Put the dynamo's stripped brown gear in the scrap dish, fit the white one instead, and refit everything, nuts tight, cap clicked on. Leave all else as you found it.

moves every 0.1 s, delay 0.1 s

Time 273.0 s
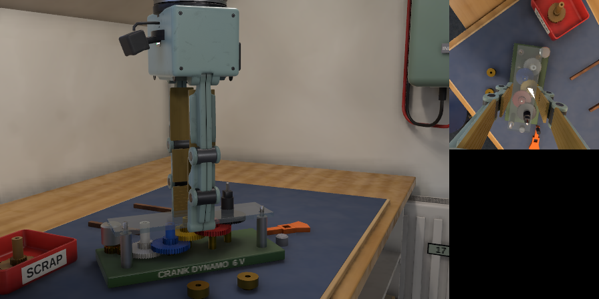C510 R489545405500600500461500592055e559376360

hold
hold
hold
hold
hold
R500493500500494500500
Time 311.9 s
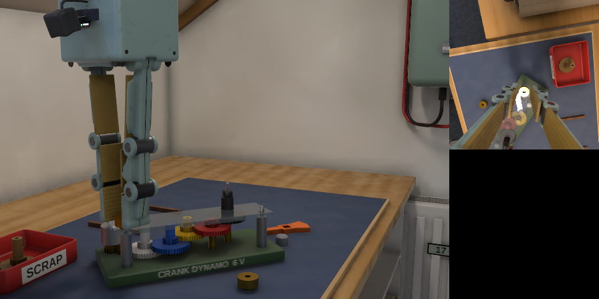C510 R470540392500600500418500557032e550380349

R500500500500460500500
R500500500500460500500
R500500500500460500500
R500500500500460500500
R500500500500460500500
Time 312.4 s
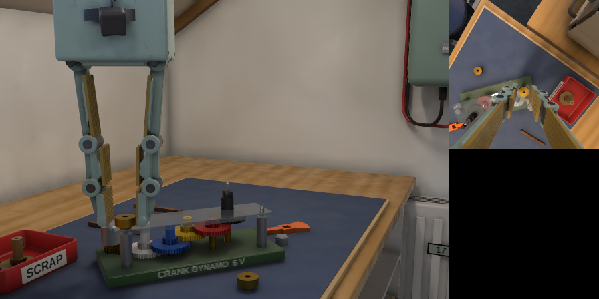C510 R470541392500600500401500484032e550379349

R500500501500460500500
R500500501500460500500
R500500500500460500500
R500500499500460500500
R500500500500459500500
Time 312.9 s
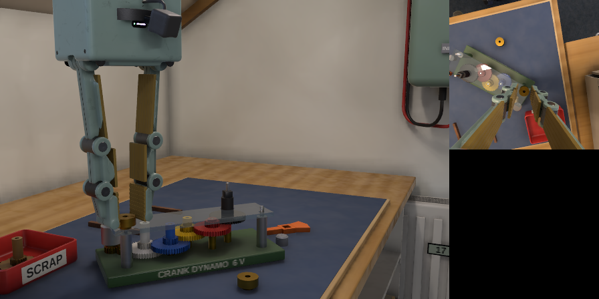C510 R470541392500600500439500421032e550379350

R500500500500459500500
R500500500500460500500
R500500500500460500500
R500500500500460500500
R500500500500460500500
